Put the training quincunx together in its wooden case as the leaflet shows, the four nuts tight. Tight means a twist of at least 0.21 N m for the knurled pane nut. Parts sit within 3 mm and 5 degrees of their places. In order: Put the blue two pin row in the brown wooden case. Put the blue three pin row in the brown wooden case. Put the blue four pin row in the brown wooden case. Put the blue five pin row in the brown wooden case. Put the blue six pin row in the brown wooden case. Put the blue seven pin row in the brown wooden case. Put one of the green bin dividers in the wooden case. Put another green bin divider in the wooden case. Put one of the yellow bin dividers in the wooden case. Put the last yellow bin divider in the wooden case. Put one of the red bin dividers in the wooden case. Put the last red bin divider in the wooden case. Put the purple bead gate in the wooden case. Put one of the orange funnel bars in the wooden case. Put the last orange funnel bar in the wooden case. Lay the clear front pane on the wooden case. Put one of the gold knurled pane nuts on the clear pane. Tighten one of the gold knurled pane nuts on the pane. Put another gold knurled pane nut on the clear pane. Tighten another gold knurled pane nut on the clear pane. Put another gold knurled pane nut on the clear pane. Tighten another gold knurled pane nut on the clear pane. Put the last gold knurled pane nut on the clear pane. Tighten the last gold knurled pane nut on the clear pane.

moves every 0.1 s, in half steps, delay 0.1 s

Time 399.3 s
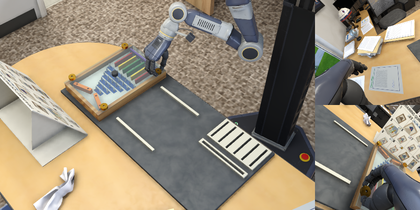C549 R490780533500600500418500443018t513531624i523564625m505563625r490540559l479539553e577759541 L624694407500600500558500582096t515512623i521394624m504394625r487393622l472396602e689702428

R500500500500578500500
R500500500500574500500r499501499l500501499
R500500500500570500500e519490493
R499500501501566501500t513532486m500482492r499501499l500501499
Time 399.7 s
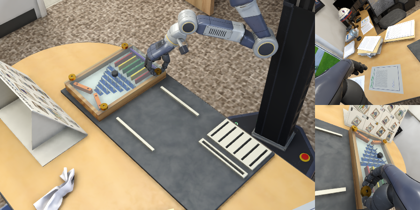C549 R490780532501600499400501496017t508532623i524563624m505564625r490541557l478541551e588755540 L624694407500600500558500582096t515512623i521394624m504394625r487393622l472396602e689702428

R499498501501560501500
R500498503500554500500
R498498504500548500500t517532486m500480491r500501499
R500498503500542500500
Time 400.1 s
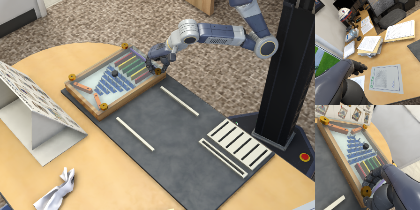C549 R490780532500600500408500538016t506532623i524562624m505565625r490542556l478542551e587756540 L624694407500600500558500582096t515512623i521394624m504394625r487393622l472396602e689702428

R499498501500536500500t519532485r500501500
R497498500499528499500t520532485i496485495m502484492
R499498499499518499500
hold
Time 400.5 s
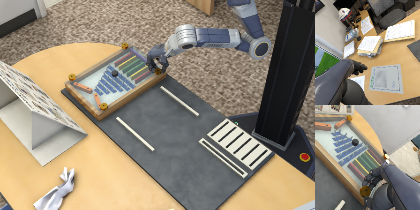C549 R490780533500600500419500559014t506533622i525563624m505562625r490543556l478542551e581758541 L624694407500600500558500582096t515512623i521394624m504394625r487393622l472396602e689702428

R497500497t522532485i496483494
hold
hold
R499500499500500500500t521532484i497482493m499487494
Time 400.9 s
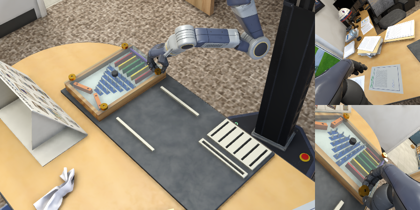C549 R490780533501600501421500561014t509533623i524564625m507560624r490543556l478542551e580758542 L625694407500600500558500582096t515512623i521394624m504394625r487393622l472396602e689702428

R499500499
R496500496
Ri496480492m499491495
Rt513523491i497486495m499493497
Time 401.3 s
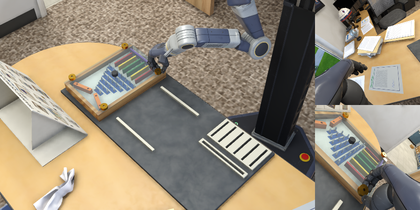C549 R491780534501600502421500561013t512533623i524565625m507557623r490543556l478542551e581758541 L625694407500600500558500582096t515512623i521394624m504394625r487393622l472396602e689702428

R493500490497502500500t504507498i500496499m500498499
R490498487496504501500t500499500i501501500m500501500
R492498488497504503500t501498500i501502500m501502500
R493500490499504501500t502497500i500503500m501503500
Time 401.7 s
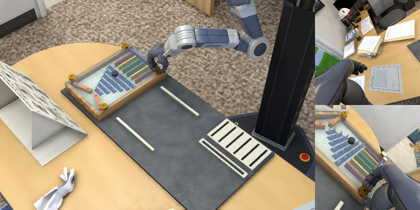C549 R491780534501600501422500563016t509531623i524566625m506559624r490543556l478542551e579759542 L625694407500600500558500582096t515512623i521394624m504394625r487393622l472396602e689703428

Rt503496500i500504500m501504500
Rt504493500i500506500m500509500r500500503l500499501
Rt505493501i500503500m499509500r500499504l501498505
Rt503496501m499508501r500498507l500499504
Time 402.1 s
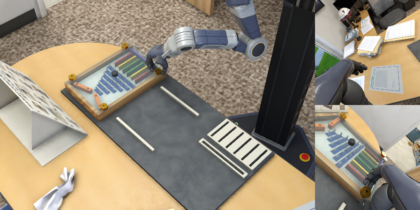C549 R490780532500600501424499564031t513524623i524571625m507568624r490543558l478541551e578759542 L624694407500600500558500582096t515512623i521394624m504394625r487393622l472396602e689702428

R501498501t501499501m500503501r500499504l501499506
R501488501m500499500r500500503
R501476501m500498500r500500502l501499504
R500458500r500500502l500500502
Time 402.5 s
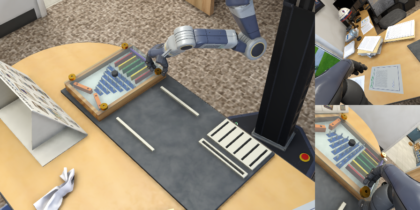C549 R490778532500600500423500564035t515522624i524572625m506572625r490542563l479539558e577759542 L625694407500600500558500582096t515512623i521394624m504394625r487393622l472396602e689702428

R502448496499498499500t500495500i500506501m500505501
R503452486499488499500t500486500i500514500m500514500r500499501
R506462475500478500500t500479500i500521500m500521500
R511468462500464500500t500475500i500524500m500525500r500499501
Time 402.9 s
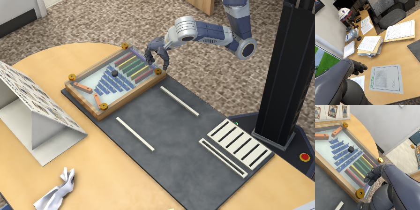C549 R490768529500600500419500559053t515513625i524581626m506581625r490541565l478539559e568761545 L624694407500600500558500582096t515512623i521394624m504394625r487393622l472396602e689702428

R514470454500450500500t501478498i500520499m500521500
R515472447500444500500
R518474441499444499500i500504499
R518474438499444499500
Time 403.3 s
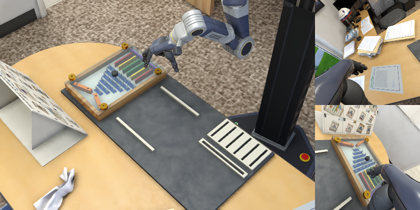C549 R494761518500600501403500525096t515489623i524605625m506605626r490540566l478539559e566762547 L625694407500600500558500582096t515512623i521394624m504394625r487393622l472396602e689702428

R517472440497444500500
R516474444497446500500
R514478451500452500500
R512482461500464500500
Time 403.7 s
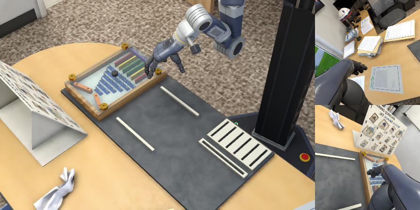C549 R498756504500600500401500483096t516488623i524605625m506606625r490540566l478539559e557762549 L624694407500600500558500582096t515512623i521394624m504394625r487393622l472396602e689702428

R508486470499472499500
R506490480499480499500
R503494489500486500500e477498505
R502496493499492501500e484498507
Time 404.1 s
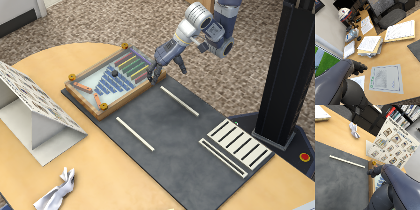C549 R500753498500600501407500464096t516488623i524605625m506606625r490540566l478539559e548762549 L624694407500600500558500582096t515512623i521394624m504394625r487393622l472396602e689702428

R500496497497496500500e491498503
hold
hold
hold
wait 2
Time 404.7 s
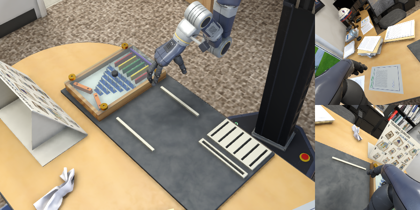C549 R499752497500600500408500461096t516488623i524605625m506606625r490540566l478539559e546762550 L624694407500600500558500582096t515512623i521394624m504394625r487393622l472396602e689702428

R501500504
hold
R500500503
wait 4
R498500504t499503501i500499501
R497502511500496500500t499514502i500490501m500491500
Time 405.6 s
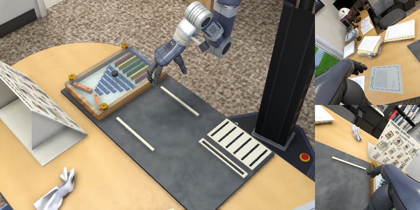C549 R499752497500600500408500461096t516488623i524605625m506606625r490540566l478539559e547762550 L624694407500600500558500582096t515512623i521394624m504394625r487393622l472396602e689702428

R495506521500492500500t500516502i500488501m500488500
R491512537500486500500t500513500i500488500m500488500
R486518555500478500500t500508500i500490500m500488500
R481526576500468500500t500509500i500490500m500488500
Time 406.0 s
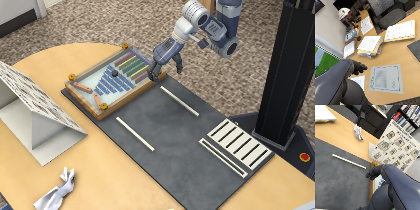C549 R499754500500600500410500457078t515502625i524594626m506596625r490540566l478539559e555762549 L624694407500600500558500582096t515512623i521394624m504394625r487393622l472396602e689702428

R477532589500462500500t500513500i500489500m500488500
R475536593500460500500i500489500m500488500
R475536587501458501500t500509500i500489500m500488500
R481536570500466503500t500502500i500494500m500495500
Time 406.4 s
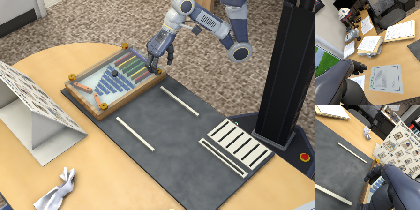C549 R493761520501600500425501433048t515516625i524578626m506579626r490540566l478539559e565762542 L625694407500600500558500582096t515512623i521394624m504394625r487393622l472396602e689702428

R487538551500478500500t500503500i500496500m500496500
R494544534500488500500t500500499m500499500
R495550521t500505499i500496499m500496499r500500499
R497546511t500503500i500500499m500499500r500500501
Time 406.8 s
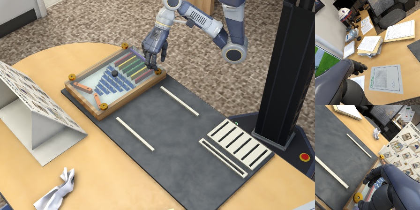C549 R490770531500600499439500421037t515520625i524571626m506572626r490540566l478539559e564762541 L624694407500600500558500582096t515512623i521394624m504394625r487393622l472396602e689702428

R500538506t500505499i500498499m500498499r500500499
R500528503t500500501i500502500m500501500r500500501
R501516501t500499500
R501508501
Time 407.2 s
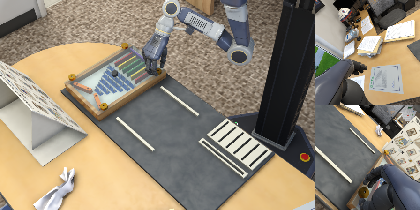C549 R490778533500600500439500421031t515524624i524570625m506570625r490540566l478539559e568761538 L624694407500600500558500582096t515512623i521394624m504394625r487393622l472396602e689702428

R501506501t500505500i500497501m500496501
R499502501t500505500m500496500
R499500501t500505500i500495500m500495500
Rt500505500i500494500m500494500
